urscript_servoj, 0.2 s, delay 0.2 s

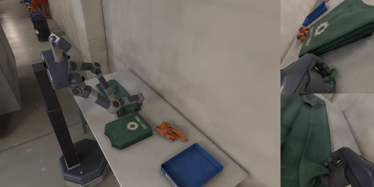R joints 30 57 -75 42 93 -56 -69, 604 -167 17, 0 1 -100, 42 91 1, 19, tips 15 31 124, 21 64 124, 4 66 125, -13 64 121, -28 66 109. L joints 0 66 -111 74 52 -29 26, 399 -164 18, 1 -2 -100, -34 94 -2, 20, tips 15 -31 124, 21 -65 125, 4 -67 125, -13 -64 122, -28 -66 109. Torso joints 640. Base. Camera -102 -1426 1231, 41 70 -59, 86 -51 -1
servoj([0.5315, 0.9925, -1.3086, 0.7338, 1.6214, -0.9796, -1.2089]) # right
rq_move(204) # right
set_thumb([0.015, 0.031, 0.124]) # right
set_index([0.021, 0.064, 0.124]) # right
set_middle([0.004, 0.066, 0.125]) # right
set_ring([-0.013, 0.064, 0.121]) # right
set_little([-0.028, 0.066, 0.109]) # right
servoj([-0.0075, 1.1491, -1.9337, 1.2918, 0.9133, -0.5011, 0.4620]) # left
rq_move(201) # left
set_thumb([0.015, -0.031, 0.124]) # left
set_index([0.021, -0.065, 0.125]) # left
set_middle([0.004, -0.067, 0.125]) # left
set_ring([-0.013, -0.064, 0.122]) # left
set_little([-0.028, -0.066, 0.109]) # left
set_torso([0.640])
set_base([0.000, 0.000, 0.0000])

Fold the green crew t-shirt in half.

servoj([0.5142, 0.9928, -1.3030, 0.7155, 1.6232, -0.9751, -1.2130]) # right
rq_move(255) # right
set_thumb([0.019, 0.062, 0.111]) # right
set_index([0.020, 0.048, 0.119]) # right
set_middle([0.004, 0.057, 0.122]) # right
set_ring([-0.012, 0.060, 0.121]) # right
set_little([-0.028, 0.064, 0.110]) # right
servoj([-0.0003, 1.1447, -1.9396, 1.2947, 0.9122, -0.5033, 0.4608]) # left
rq_move(255) # left
set_thumb([0.019, -0.063, 0.111]) # left
set_index([0.020, -0.049, 0.120]) # left
set_middle([0.004, -0.057, 0.122]) # left
set_ring([-0.013, -0.061, 0.122]) # left
set_little([-0.027, -0.063, 0.109]) # left
set_base([0.000, 0.000, -0.0002])
